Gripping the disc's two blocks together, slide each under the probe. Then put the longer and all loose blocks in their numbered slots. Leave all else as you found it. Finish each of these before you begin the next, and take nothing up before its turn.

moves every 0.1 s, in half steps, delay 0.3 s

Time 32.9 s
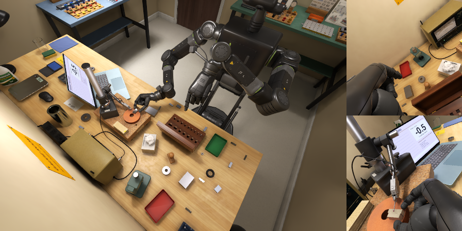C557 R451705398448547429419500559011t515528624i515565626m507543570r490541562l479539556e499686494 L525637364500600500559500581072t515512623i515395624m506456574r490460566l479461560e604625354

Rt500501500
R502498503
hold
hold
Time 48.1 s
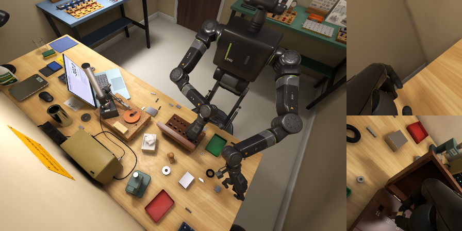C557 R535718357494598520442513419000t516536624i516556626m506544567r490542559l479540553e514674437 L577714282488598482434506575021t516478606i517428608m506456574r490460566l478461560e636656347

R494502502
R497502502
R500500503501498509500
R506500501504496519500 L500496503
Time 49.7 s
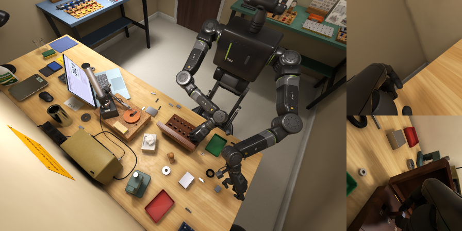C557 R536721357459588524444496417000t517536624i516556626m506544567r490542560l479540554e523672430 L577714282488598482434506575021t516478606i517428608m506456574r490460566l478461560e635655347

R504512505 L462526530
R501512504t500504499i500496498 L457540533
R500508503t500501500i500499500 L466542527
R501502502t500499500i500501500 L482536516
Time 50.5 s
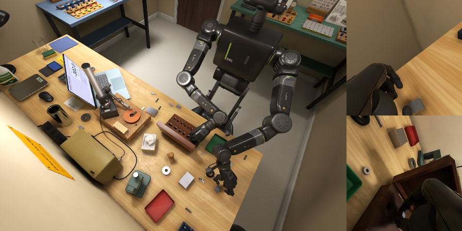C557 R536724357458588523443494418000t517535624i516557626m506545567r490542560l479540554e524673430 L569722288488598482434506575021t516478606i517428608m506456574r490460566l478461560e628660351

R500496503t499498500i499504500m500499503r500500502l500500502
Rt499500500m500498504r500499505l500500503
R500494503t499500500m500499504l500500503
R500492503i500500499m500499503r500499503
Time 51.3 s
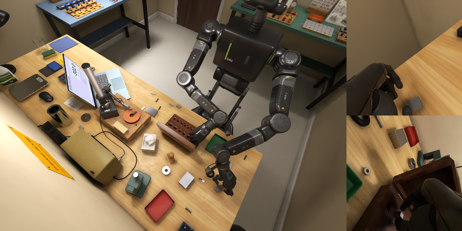C557 R537723357458588523443494418005t515532624i515562626m507543572r490540564l478540557e524673430 L569724288488598482434506575021t516478606i517428608m506456574r490460566l478461560e627661351

R499460516504474492500
R500460520505466489500
R499460523506462488500
R499462526505462486500e442478532
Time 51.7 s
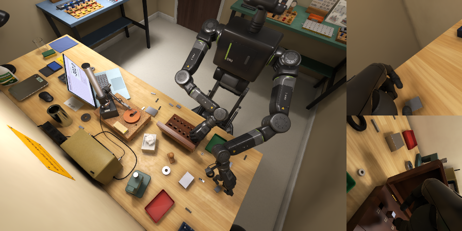C557 R537718357459588521446495416005t515532624i516562625m507543574r490540566l478540558e520672431 L569724288488598482434506575021t516478606i517428608m506456574r490460566l478461560e627661351

R498462528505462486500
R500462530505462486500
R500462530505460486500
R499462530503462488500
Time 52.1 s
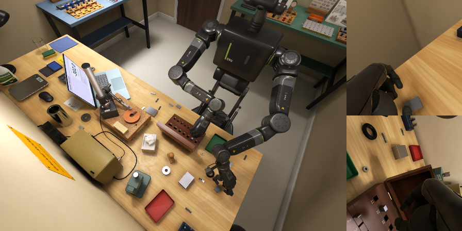C557 R537710361461591514469502405006t515532624i516562625m507544574r490540566l478539559e510669437 L569724288488598482434506575021t516478606i517428608m506456574r490460566l478461560e627661351

R497462530503462488500
R498464528505462486500
R498464528506460488500
R500464530506462488500
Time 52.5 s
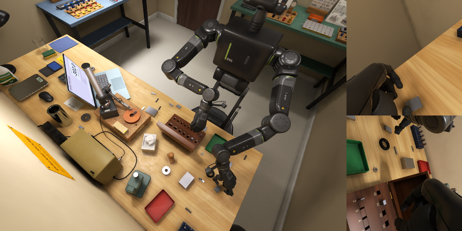C557 R537703366466594507496506400006t515532624i516562625m507544574r490540566l478539559e500665444 L569724288488598482434506575021t516478606i517428608m506456574r490460566l478461560e627661351

R498464531505462486500
R498466531505462486500
R498466531505462486500
R499464530506462488500
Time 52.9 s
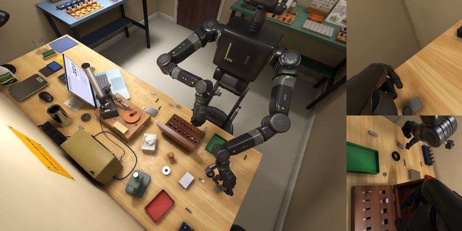C557 R537696371472596502522509403006t515532624i516562625m507544574r490540566l478539559e493661452 L569724288488598482434506575021t516478606i517428608m506456574r490460566l478461560e627661351

R498466528506462488500
R498466528505460486500e482476523
R497466530505462486500
R498464531505462486500
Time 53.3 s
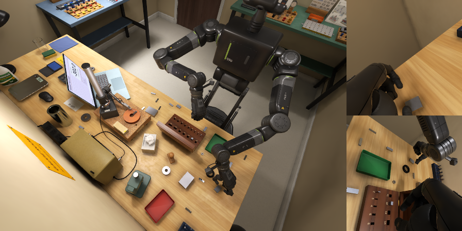C557 R537691376480598500544509411006t515532624i516562625m507544574r490540566l478539559e488657458 L569724288488598482434506575021t516478606i517428608m506456574r490460566l478461560e627661351

R499466530506462488500
R500466530505462486500
R500468527505462486500
R500470527505464489500
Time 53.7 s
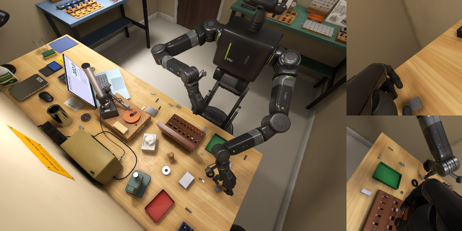C557 R537684382489599499569506428006t515532624i516562625m507544574r490540566l478539559e485653463 L569724288488598482434506575021t516478606i517428608m506456574r490460566l478461560e627661351

R501476522504472492500
R502482516504482495500
R501490509502490496500
hold
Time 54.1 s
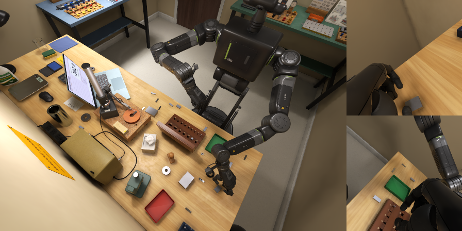C557 R537678388498600500585502448006t515532624i516562625m507544574r490540566l478539559e484652464 L569724288488598482434506575021t516478606i517428608m506456574r490460566l478461560e627661351

hold
hold
hold
hold
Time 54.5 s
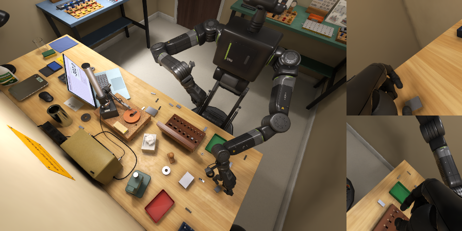C557 R537675390501600501590500456006t515532624i516562625m507544574r490540566l478539559e484651464 L569724288488598482434506575021t516478606i517428608m506456574r490460566l478461560e627661351

R501500502
L503498500
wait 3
L501510502
L500524503
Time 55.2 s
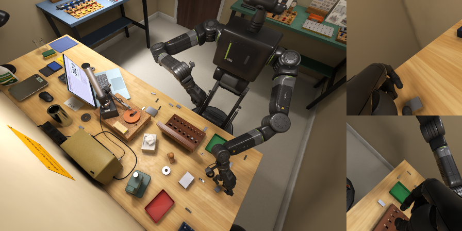C557 R537676390501600501590500456006t515532624i516562625m507544574r490540566l478539559e484652464 L569724288488598482434506575021t516478606i517428608m506456574r490460566l478461560e627661351

L498540504
L497544502500502500500
L501542502
L501534502
R503498500 L501522502
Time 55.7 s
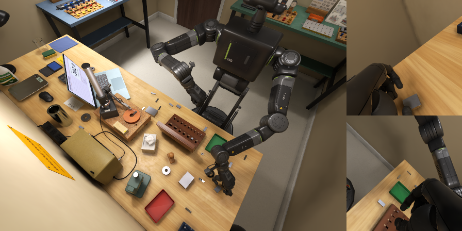C557 R537676390501600501590500456006t515532624i516562625m507544574r490540566l478539559e484652464 L568728288488598482435506575021t516478606i517428608m506456574r490460566l478461560e626663352

L501514502
hold
hold
hold
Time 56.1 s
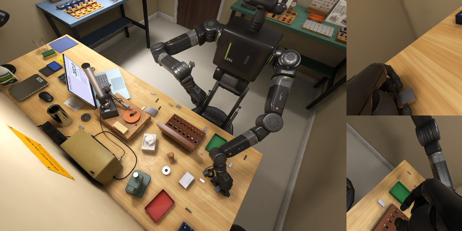C557 R537676390501600501590500456006t515532624i516562625m507544574r490540566l478539559e484652464 L568735288488598482435506576021t516478606i517428608m506456574r490460566l478461560e623666355

Lt501501502
Lt501496501i501505500
hold
Li500505500
Li500505500
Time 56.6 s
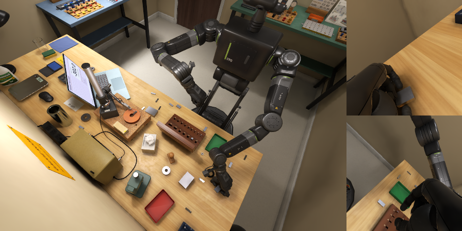C557 R537676390501600501590500456006t515532624i516562625m507544574r490540566l478539559e484652463 L568736288487598482435505576021t516478605i517428608m506456574r490460566l478461560e623666355

Lt500498501i500505500
Lt501497501i501505500
Lt500496501i500501500
Lt500499500i500502499
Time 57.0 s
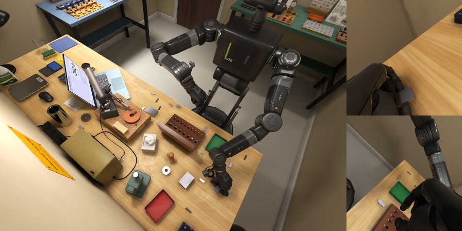C557 R537676390501600501590500456006t515532624i516562625m507544574r490540566l478539559e484652463 L568736288487598482435505576014t517475605i517434608m506456574r490460566l478461560e623666355

Lt500497499i501504498m500500498r500500498l500500498
Lt500496499i501507497m500500497r500500497l501500497
L504500499t500496499i501506497m500500497r500500497
L506496501m500500497r500500497l501499497
L506490501m500500497r500500497
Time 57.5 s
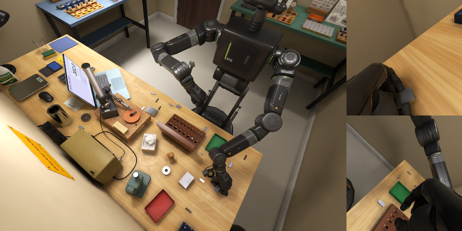C557 R537676390501600501590500456006t515532624i516562625m507544574r490540566l478539559e484652463 L568736288487598482435505576012t517473606i518436608m506456574r490460566l478461559e622666355

L503484500m500500497r500500497l501500498e504488492
L501468502t500499498i501505498m500500497r500500497l500500498
L501450502t500500499i501503499m500500497l500500498
L503444500m500499498r500499499l500499499
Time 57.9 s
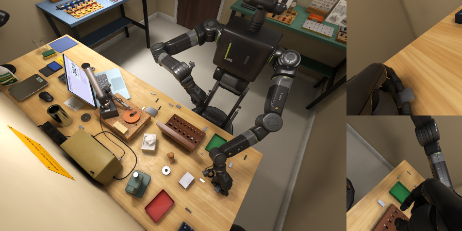C557 R537676389501600501590500456006t515532624i516562625m507544574r490540566l478539559e484652463 L568736288488598482435506576011t518472606i518436608m506456570r490460562l479460556e623666355

L501450502t499500499r500498500
L501466502m500500501
Lt500498499i500504498r499499499
Lm500500499l500500499
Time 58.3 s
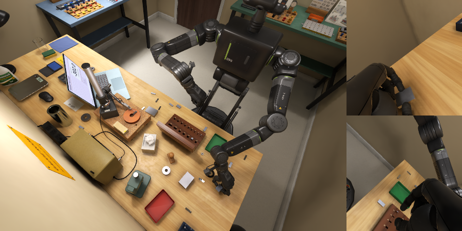C557 R537676389501600501590500456006t515532624i516562625m507544574r490540566l478539559e484652463 L568729288488598482435506576012t518473606i518436608m506456566r490460559l479460553e626662352

Lt500497499i500504498m500499498r500499498l500499499
Lt500496498i501505498m500499498l500499499
Rt500497500i500503500 L500496503i501506497m500500498r500499498l500499499
R500498503499502498500 L501490512499504506500
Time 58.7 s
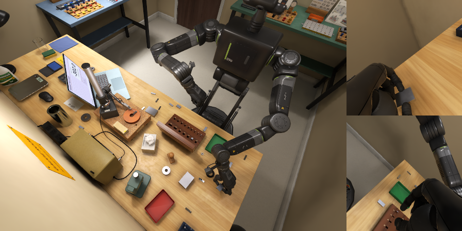C557 R537676389501600501590500456006t515532624i516562625m507544574r490540566l478539559e484652463 L568724288488598482435506576012t517473606i518436608m506456566r490458558l479459553e627661351

R496498505498506494500 L499480523501506512500m500500499l500500499
R493498507495510489500 L499468543501510522500
R493498507491512484500 L495458561502516530500
R492500506492510486500 L494458576503518535500e592498490
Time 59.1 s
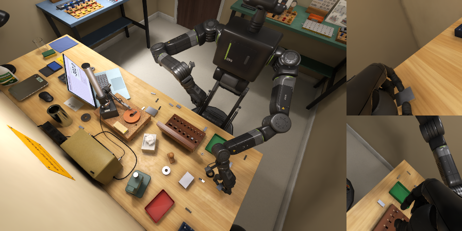C557 R537676389502600501589499455009t515530624i516564625m507544574r490540566l478539559e484652464 L568723289486597482436505577011t518472606i518436608m506455563r490457556l478458551e628661351

R494500505495506489500 L491460583504520536500e586498497
L490466589505520538500e580502501
R500498503499502498500 L490470589505520538500e576506506
L490472589505520538500
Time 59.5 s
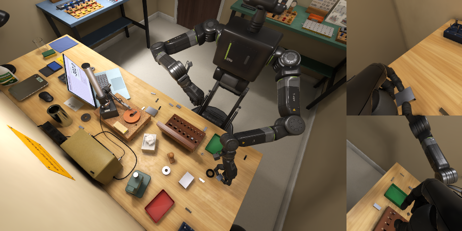C557 R536676390510599496585489449010t515529624i516565625m507544574r490540566l478539559e483654470 L566716301465593486444492583011t518472606i518436608m506455563r490457556l478458551e643661348

L487472591504520539500
L487474588503520538500
L486476589504520539500
L486476589505520538500
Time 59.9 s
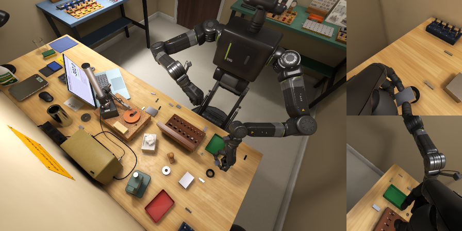C557 R536676390512599495585487449010t515529624i516565625m507544574r490540566l478539559e483655471 L564711317445583494458478588011t518472606i518436608m506455563r490457556l478458551e658662349

L484478591505520538500t499498498i501506498e544512520
L484478591503520538500i501505498e538514522
L485478588503520538500t499501499i501503499m500500501l501500501e534518523
L483480589503520538500m500500502r500500501
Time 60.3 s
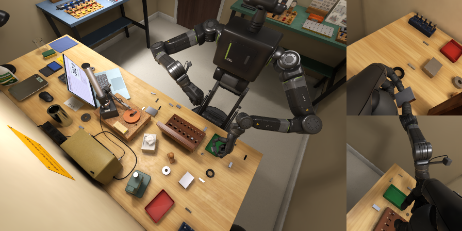C557 R536676390512599495585487448010t515529624i516565625m507544574r490540566l478539559e483655471 L560705336423564506479466592011t518472606i518436608m506455563r490457556l478458551e669665352

L481480590505520538500r500501502l501501502e526540536
L479480590505520538500t500499499m500501502r500501502e524556550
L479480590504520539500i500502499e519570563
L477482588503520538500t501497500i500503499e512580575
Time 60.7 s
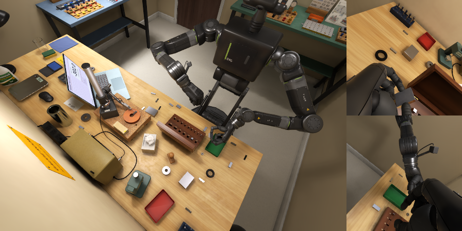C557 R536676390512599495585487448010t515529624i516565625m507544574r490540566l478539559e483655471 L556700354411543518500462593013t517473606i518436608m506455564r490458557l478458552e675669357

L475480588503520538500t501499501i500501501m500500509r500501508l500502507e505582583
L469480584503520538500t501496501i500504501e495578585
L463480579503518538500t500496501i500504501m500500506e482568577
L451478572503516532500t500496500i500505500e462558560
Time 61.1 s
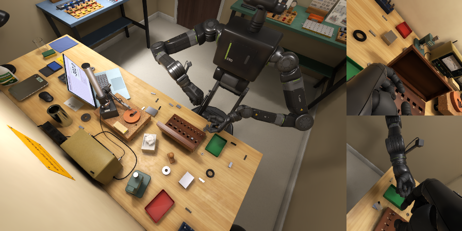C557 R536676391512599495585487448010t515529624i516565625m507544574r490540566l478539559e483655471 L552696372407519531523462590008t517471605i518440607m506456566r490459559l479459553e679681368

L461484548t500496500i501505500e465536533
L481490521500504507500t500496500i501505500e481516511
Le498502501
Lt500497500
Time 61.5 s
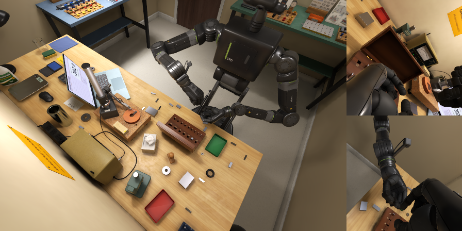C557 R536676391512599495585487449010t515529624i516565625m507544574r490540566l478539559e483655471 L545692385409499541540467586002t518467606i518444608m506457574r490459566l478461560e676695382

Lt500497500
L500500500t500497500
Lt500495500
Lt500500499i500501499
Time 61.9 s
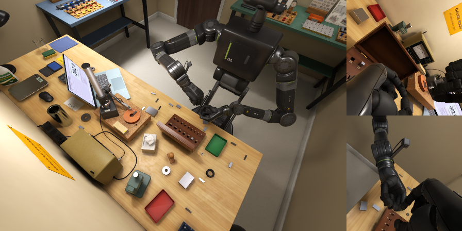C557 R536676391512599495585487449010t515529624i516565625m507544574r490540566l478539559e483655471 L543690388410496543542468585000t518463607i519448608m506457574r490459566l478461560e673697384

Lt500498498i500504498m500500499r500500499l500500499
L503498500498500497500t500500498i500501498
L503500500496498491500t500505501i499493500m499500500
L504502499493494483500t500510500i498486500m500500501r500500501l501500500
